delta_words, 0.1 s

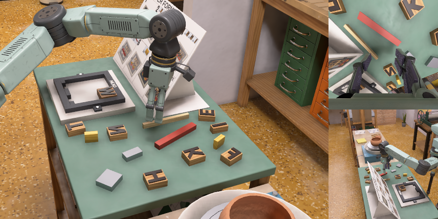R 8 623 940, -6 100 1, -22 -1 -97, 62. Base. Camera 713, 2 55 83, 100 -4 0

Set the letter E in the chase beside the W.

R right 38 away 24 cw 20 tipleft 1 B500500500
